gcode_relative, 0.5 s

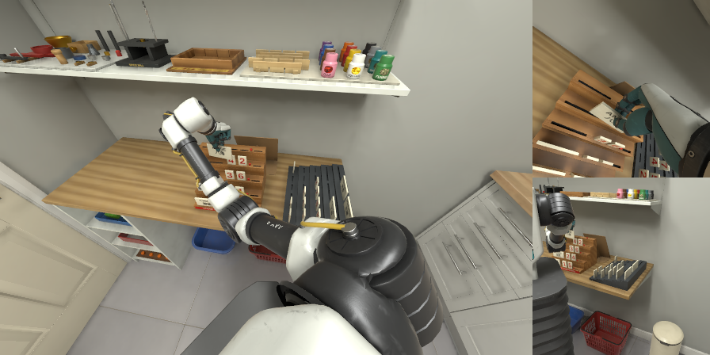R 587 -330 268, 2 -5 -100, 55 -83 5, 1, tips 15 39 125, 24 55 125, 7 55 126, -10 43 56, -22 42 51. Base. Head -45 46. Camera 51 -60 686, 49 -49 -72, -70 -71 0

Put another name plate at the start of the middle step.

G91 G1 X28.6 Y45.0 Z-67.6 A-0.2 B0.0 C3.7 S0.0
M100 (thumb) 1.2 -0.7 0.7
